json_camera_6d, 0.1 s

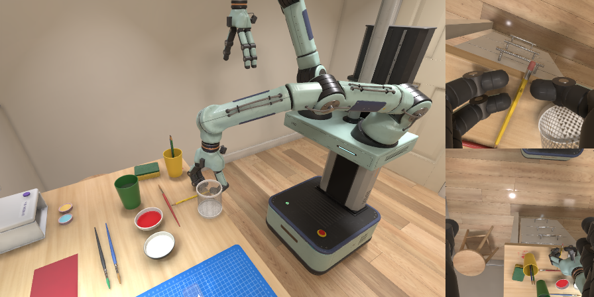R 61 -366 947, 0 86 52, 50 45 -74, 152, tips 0 -92 177, 15 90 178, -15 90 178. L -56 152 855, -8 86 50, 81 35 -47, 23, tips 0 24 159, 15 -22 160, -15 -22 160. Camera 582, 0 -86 -52
{"right": {"position": [0.061, -0.366, 0.947], "rotation": [0.865, -0.263, 0.427, 0.502, 0.446, -0.741], "gripper": 0.152, "thumb": [0.000, -0.092, 0.177], "index": [0.015, 0.090, 0.178], "middle": [-0.015, 0.090, 0.178]}, "left": {"position": [-0.056, 0.152, 0.855], "rotation": [0.580, -0.364, 0.729, 0.811, 0.349, -0.470], "gripper": 0.023, "thumb": [0.000, 0.024, 0.159], "index": [0.015, -0.022, 0.160], "middle": [-0.015, -0.022, 0.160]}}

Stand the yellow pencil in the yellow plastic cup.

{"right": {"position": [0.061, -0.366, 0.947], "rotation": [0.865, -0.263, 0.427, 0.502, 0.446, -0.741], "gripper": 0.152, "thumb": [0.000, -0.092, 0.177], "index": [0.015, 0.090, 0.178], "middle": [-0.015, 0.090, 0.178]}, "left": {"position": [-0.056, 0.157, 0.857], "rotation": [0.580, -0.363, 0.729, 0.810, 0.349, -0.470], "gripper": 0.023, "thumb": [0.000, 0.023, 0.159], "index": [0.015, -0.022, 0.160], "middle": [-0.015, -0.022, 0.160]}}
